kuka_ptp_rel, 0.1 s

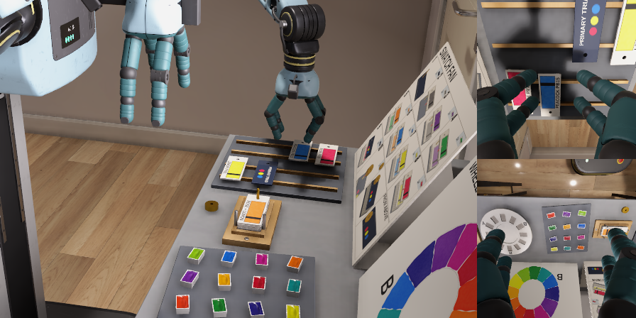R joints 137 79 -107 115 -69 112 129, 366 -348 320, 0 0 -100, 0 100 0, 112, tips 19 -66 131, 19 66 131, -19 66 131, -19 -66 131. L joints 98 29 -112 87 -82 72 -127, 513 120 82, 0 0 -100, -100 4 0, 44, tips 19 30 131, 19 -30 131, -19 -30 131, -19 30 131. Torso joints 637. Base. Camera 579 -1092 611, -13 89 -44, 99 16 3

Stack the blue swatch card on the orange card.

R: PTP_REL {A1 0.03, A2 -0.03, A3 0.02, A4 -0.08, A5 0.03, A6 0.05, A7 -0.03}
L: PTP_REL {A1 -0.46, A2 1.24, A3 -0.28, A4 -0.74, A5 -0.20, A6 -0.36, A7 -1.89}
L: GRIP(43.9)
